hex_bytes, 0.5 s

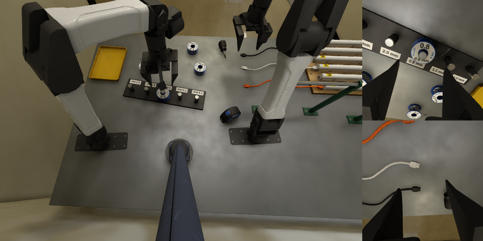R 273 505 513, 0 100 -5, -100 -1 -9, 75. L -74 517 348, 0 100 -1, -100 0 -2, 75. Camera 619, 0 93 36, 100 0 0

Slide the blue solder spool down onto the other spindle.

done
